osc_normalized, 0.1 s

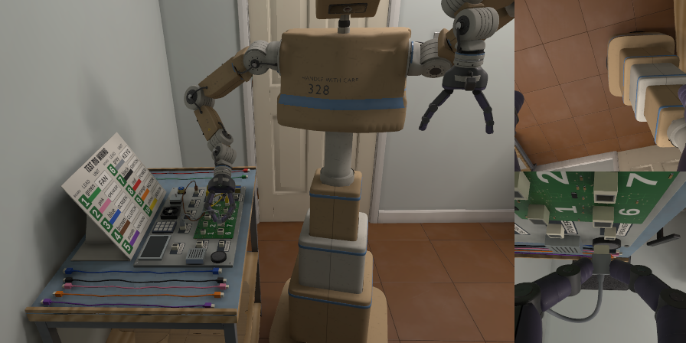R 363 -341 72, 80 17 -58, -21 98 0, 10, tips 0 -13 146, 0 13 146. L 360 303 416, 0 0 -100, 0 -100 0, 126, tips 0 75 146, 0 -74 147. Base. Camera 1364 98 772, -86 -26 -45, -27 96 -5

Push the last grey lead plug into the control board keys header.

[-0.002, -0.001, -0.001, 0.005, -0.004, 0.001, 1.00, 0.000, 0.000, 0.000, 0.000, 0.000, 0.000, 0.000, 0.000, 0.000, 0.000, 0.000, 0.000, -1.00, 0.000, 0.000, 0.000, 0.000, 0.000, 0.000, 0.000, 0.000, 0.000]
